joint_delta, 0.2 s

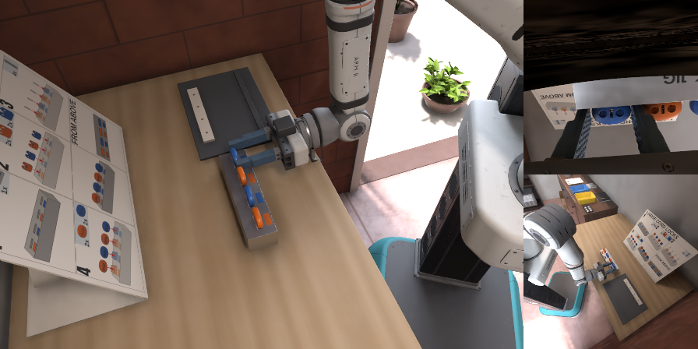R joints 112 61 125 126 89 -5, 41 -528 62, 53 -84 -8, 85 53 0, 40. Torso joints 501. Base. Camera 542 -318 664, -60 -20 -78, -26 97 -5

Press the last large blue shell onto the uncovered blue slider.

R499483510500495505512 B500500500
